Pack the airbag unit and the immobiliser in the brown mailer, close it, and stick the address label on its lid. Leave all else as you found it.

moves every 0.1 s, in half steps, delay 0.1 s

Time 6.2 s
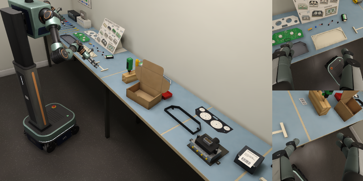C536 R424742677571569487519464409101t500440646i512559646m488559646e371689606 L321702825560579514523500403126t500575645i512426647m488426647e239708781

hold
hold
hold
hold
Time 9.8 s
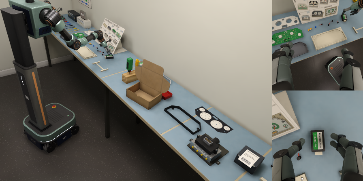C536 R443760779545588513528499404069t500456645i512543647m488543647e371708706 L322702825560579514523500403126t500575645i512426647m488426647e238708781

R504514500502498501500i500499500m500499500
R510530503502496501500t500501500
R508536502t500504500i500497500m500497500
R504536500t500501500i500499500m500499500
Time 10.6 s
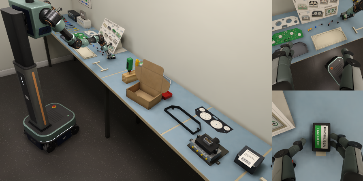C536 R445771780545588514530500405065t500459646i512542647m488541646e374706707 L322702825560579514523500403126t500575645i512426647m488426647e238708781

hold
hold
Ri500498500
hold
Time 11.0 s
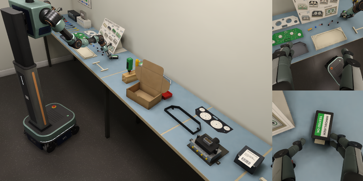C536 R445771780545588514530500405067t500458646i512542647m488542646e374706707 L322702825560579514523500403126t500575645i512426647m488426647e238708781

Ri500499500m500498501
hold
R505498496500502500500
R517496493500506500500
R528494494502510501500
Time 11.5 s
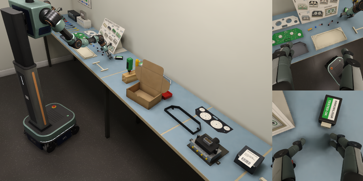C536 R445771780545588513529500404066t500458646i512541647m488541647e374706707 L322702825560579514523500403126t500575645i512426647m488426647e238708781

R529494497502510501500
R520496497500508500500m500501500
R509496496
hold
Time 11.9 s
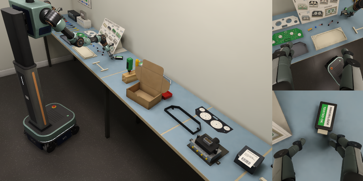C536 R451771779545588510523500403065t500458646i512541647m488540647e378702709 L322702825560579514523500403126t500575645i512426647m488426647e238708781

hold
hold
R505474498501504498500
R514450498501508498500
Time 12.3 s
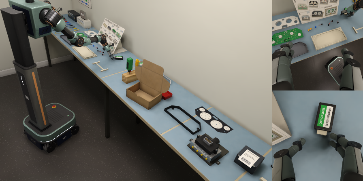C536 R451770779546588510522500402065t500458646i512541647m488541647e378702710 L322702825560579514523500403126t500575645i512426647m488426647e238708781

R531432496501514498500
R548428493501518498500
R563430492499522497500
R570442491499524497500
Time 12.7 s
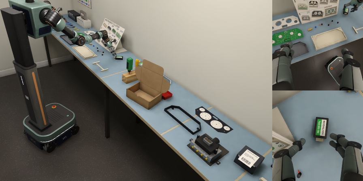C536 R458757779548588506513500401065t500458646i512541647m488541647e382699711 L322702825560579514523500403126t500575645i512426647m488426647e238708781

R560454493499522497500
R539468493501514498500
R519480494501506498500
hold
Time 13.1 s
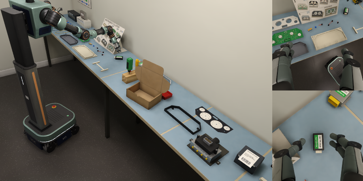C536 R471748777550587499498500400065t500458646i512541647m488541647e391688716 L322702825560579514523500403126t500575645i512426647m488426647e238708781

hold
hold
hold
R499506497e503504504 L499508497e504510500
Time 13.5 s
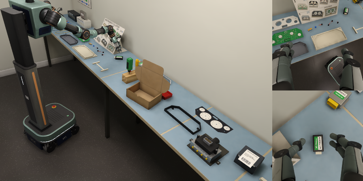C536 R471747777550587498497500400065t500458646i512541647m488541647e391687716 L322702825560579514523500403126t500575645i512426647m488426647e238708781

R499522497e503518504 L499522497e504524500
R497536496e503530504 L499536497e504538500
R499544497e502532505 L498546499e502542496
R499548497e502532505 L498548499e503544495
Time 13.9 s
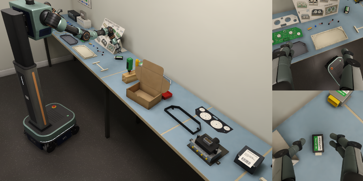C536 R471752777550587498497500400065t500458646i512541647m488541647e391692716 L322707825560579514523500403126t500575645i512426647m488426647e238712780

R499540497e503534504 L499542497e504542497
R497536496e501534503 L499538497e504542500
R497536496e501534503 L499534497e504540500
R499536497e503532504 L498534499e505538503
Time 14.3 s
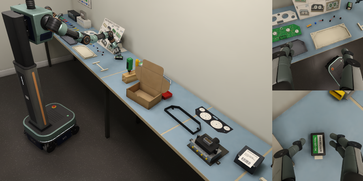C536 R471762777550587498497500400065t500458646i512541647m488541647e391700717 L322717825560579514523500403126t500575645i512426647m488426647e238722779

R499534497e503534504 L498536499e505540503
R499526497e501538503 L499528497e508538506
R497512496e500526500 L499512497e507524508
hold
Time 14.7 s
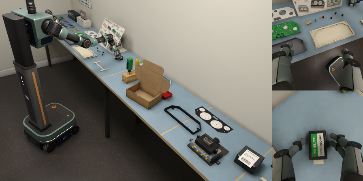C536 R471770777550587498497500400065t500458646i512541647m488541647e391709716 L322725825560579514523500403126t500575645i512426647m488426647e238730780

hold
hold
hold
Rt500502500i500498500m500498500
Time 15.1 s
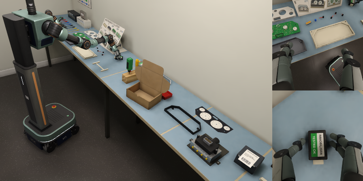C536 R471770777550587498497500400065t500458646i512541647m488541647e391711716 L322725825560579514523500403126t500575645i512426647m488426647e238731781

Rt500511500i500489500m500489500
Rt500512500i500488500m500488500
Rt500512500i500488500m500488500
Rt500502499i500498499m500498499
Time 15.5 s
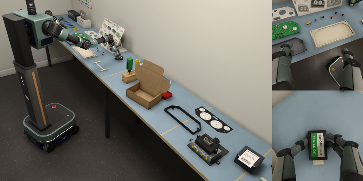C536 R471770777550587498497500400048t500467646i512532647m488532647e391711716 L322725825560579514523500403126t500575645i512426647m488426647e238731781

Rt500506498i500496498m500496498
Rt500513496i500492497m500491497
Rt500516496i500489498m500488497
hold
Rt500516496i500488498m500487497
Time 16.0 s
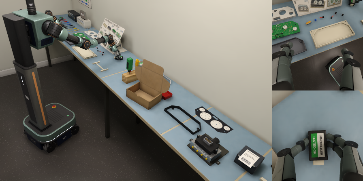C536 R471770777550587498497500400045t500469645i512531646m488531646e391711716 L322725825560579514523500403126t500575645i512426647m488426647e238731781

hold
hold
R498474499 L480500512499500502500
R496450498 L461502527498500504500t500498500i500501500m500501500
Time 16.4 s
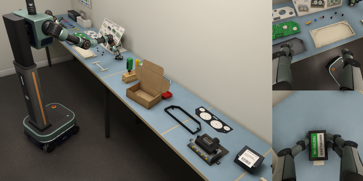C536 R471770777550587498497500400044t500469645i512530646m488531646e391711716 L322725825560579514523500403126t500575645i512426647m488426647e238731781

R486436493501496498500 L444506543500500504500t500494502i500505502m500505502
R473432486501490498500 L432508553499500506500t500497500i500503500m500503500
R460432482501482498500 L430508552499500506500t500496501i500503501m500503501
R449434476503478499500 L434508549499498506500t500502499i500499499m500499499
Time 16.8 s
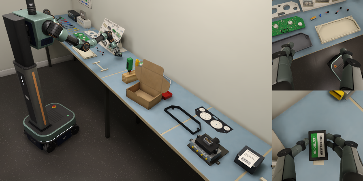C536 R468758776551586501501500400044t500469645i512530646m488531646e389716713 L311727834557581513523500403125t500571646i512429648m488429648e222720787

R440436472503470499500 L432508553499498506500t500497499i500503499m500503499
R435438469501462498500 L429508555499500506500
R432448467501454498500 L429508555498500508500t500496500i500504500m500504500
R428456465504446497500 L431508555498500508500t500496500i500504500m500504500
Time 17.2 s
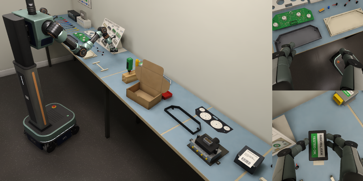C536 R454743770550585516528502404044t500469645i512530646m488531646e381729702 L294729848552585513524500403119t500568646i512433647m488433647e207704791

R426464464505440496500 L444506543i500505500m500505500
R425470461505436496500 L460502529500498504500t500497500
R427474462504434497500 L477500513t500498500i500504500m500504500
R426474464504432497500 L494498503t500498500
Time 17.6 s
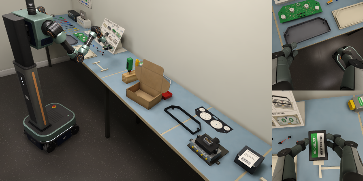C536 R439736764542583537563503422044t500469645i512530646m488531646e379735689 L284731857549586512524499403110t500565646i512437647m488437647e205700792

R428474465505432498500 Lt500497500
R426472464505432498500 Lt500497501i500503501m500503501
R424472463504432497500 Lt500501500i500501500m500501500
R429474468505436498500 Lt500497500i500503500m500503500
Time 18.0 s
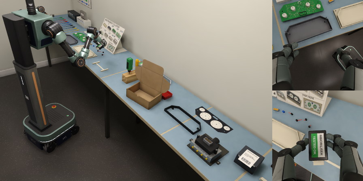C536 R422730757520581555593502463044t500469645i512530646m488531646e387735669 L283731858548587512524500403105t500562646i512440647m488440647e205700792

R441480474504448500500 Lt500501499i500499499m500499499
R458484481503460499500 Lt500500499
R477490488502478501500
R492494494502492501500 Li500499500m500499500
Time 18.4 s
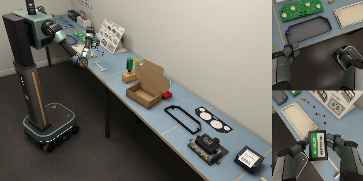C536 R408726752499579561600500502044t500469645i512530646m488531646e396728654 L283731858548587512524500403104t500561646i512441647m488441647e205700792

hold
R501498498
hold
B501498497
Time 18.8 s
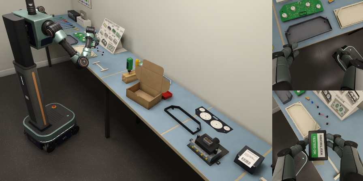C536 R407725752496579562600500506044t500469645i512530646m488531646e397726652 L283731858548587512524500403105t500562645i512440647m488440647e205700792

B503493489
B506486480
B509478470
B512472461
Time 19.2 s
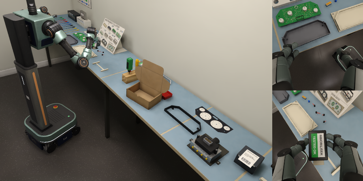C536 R413725746499579562600500501044t500469645i512530646m488531646e399726648 L294731857549587510520500402105t500562645i512440647m488440647e212700794

B514466453
B516461445
B517456439
B518452433
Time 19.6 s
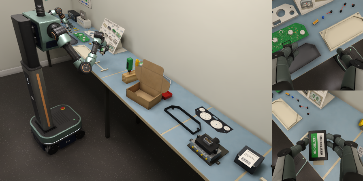C536 R438725721509579561599500486044t500469645i512530646m488531646e408726629 L337731850550587502505500400105t500562645i512440647m488440647e243700799

B519449428
B520446424
B520444422
B520443420
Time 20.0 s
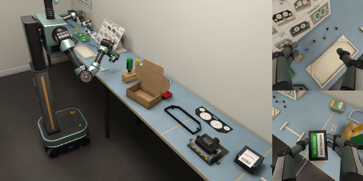C536 R465725679522579558593500464044t500469645i512530646m488531646e415726597 L396731827549587491482500402105t500562645i512440647m488440647e290700800

B520444422
B521444422
B520446425
B519449427
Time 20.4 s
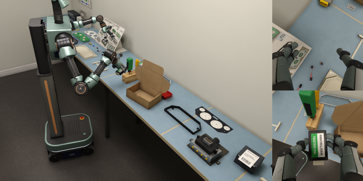C536 R483725628535579551582500442044t500469645i512530646m488531646e414726560 L451731788545587479459500409105t500562645i512440647m488440647e342700787

B518453434
B517456438
B515462446
B513467452
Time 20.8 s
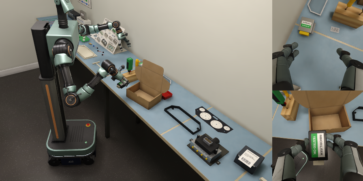C536 R488726583545579543569501427044t500469645i512530646m488531646e406726530 L489731747540587471442500419105t500562645i512440647m488440647e384700767

B511472460
B509478469
B506485479
B504492489
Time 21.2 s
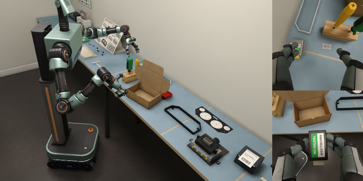C536 R486726558549578538560501420044t500469645i512530646m488531646e399726513 L506731720537587467433500426105t500562645i512440647m488440647e406700750

hold
hold
hold
hold
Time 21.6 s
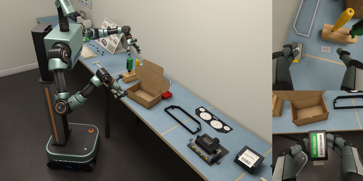C536 R486725557550579537559500419044t500469645i512530646m488531646e397726510 L508731718536587466432500427105t500562645i512440647m488440647e410700747

hold
L511500517
L527506543502502501500
L542510567502504501500
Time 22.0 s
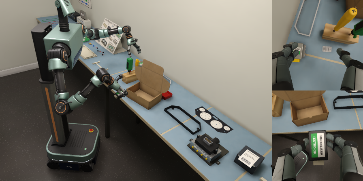C536 R486725556550579537559500419044t500469645i512530646m488531646e398726510 L510731721536587466432500427105t500562645i512440647m488440647e411701747

L550512578502506501500
L553512581504506502500
L550514578504504502500
L544530559504504502500
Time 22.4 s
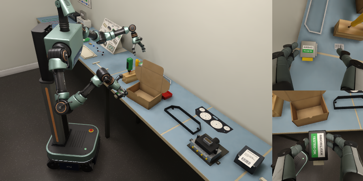C536 R486725556550579537559500419044t500469645i512530646m488531646e398726510 L521735738533588465429499430105t500562645i512440647m488440647e425704738

L533550540
L521570515
L510582498503500499500
L505574494
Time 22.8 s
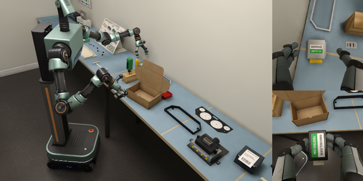C536 R486725556550579537559500419044t500469645i512530646m488531646e398726510 L528748744532588465427499431105t500562645i512440647m488440647e437702731

L504552493
L500526496
hold
hold
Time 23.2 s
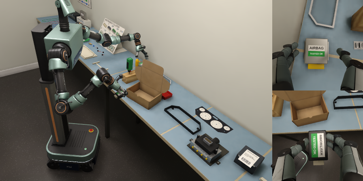C536 R486725556550579537559500419044t500469645i512530646m488531646e398726510 L529758743532588466427500431105t500562645i512440647m488440647e439705727

L498496499
L497498501t500499500
L495512506t500498500i500501500m500501500
L490526511501498498500t500499500
L491534509t500495501i500503501m500503501
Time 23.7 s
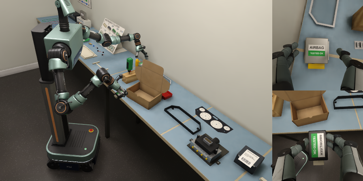C536 R486725556550579537559500419044t500469645i512530646m488531646e398726510 L529759744532588466427500431104t500561645i512440647m488440647e439705727

L493534505502498501500t500499500i500502500m500502500
L497532501t500496501i500503501m500503501
L499528497t500492501i500507501m500507501
L497518496t500501500i500500499m500500499
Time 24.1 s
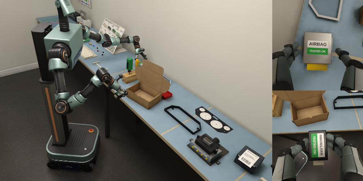C536 R486725556550579537559500419044t500469645i512530646m488531646e398726510 L528767746533589467428500430099t500558646i512442647m488442647e440705726

Li500498499m500498499
hold
Li500498500m500498500
hold
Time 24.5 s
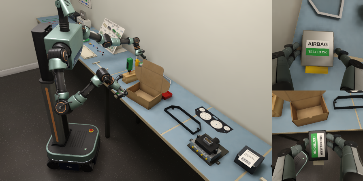C536 R486725556550579537559500419044t500469645i512530646m488531646e398726510 L528770745533589467428500430100t500559646i512442646m488442646e441705726

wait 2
L498496499
hold
L496496498
L496496498
hold
Lt500491500i500507500m500507500
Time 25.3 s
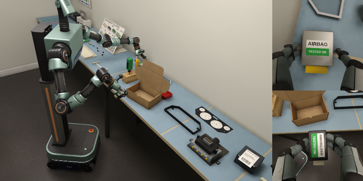C536 R486725556550579537559500419044t500469645i512530646m488531646e398726510 L528769745533589467428500430100t500559646i512442647m488442647e440705726

Lt500487500i500512500m500512500
Li500512500m500512500
Ri500487497m500487498 Li500511500m500511500
Lt500503500i500501500m500501500
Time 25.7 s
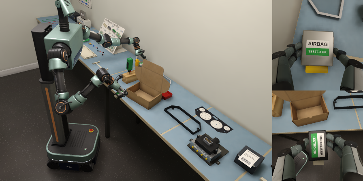C536 R486725556550579537559500419044t500469645i512530646m488531646e398726510 L528769745533589467428500430082t500550646i512451647m488451647e440705726

Lt500494500i500507500m500507500
Lt500483500i500514500m500513500
Lt500479499i500515500m500515500
Lt500476497i500520498m500520498
Lt500476497
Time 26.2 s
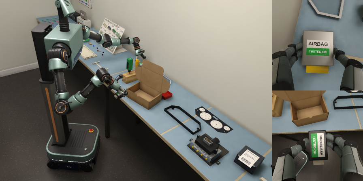C536 R486725556550579537559500419044t500469645i512530646m488531647e398726510 L528769745533589467428500430079t500550646i512453647m488453647e440705726

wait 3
R496490498e503494504 L498488499e503490499
R496474498e503478504 L498474499e503474499
R496458498e504464502 L498456499e500462500
R496448498e508458502 L496442498e498458504
R496448498e508458502 L494442499e498458504
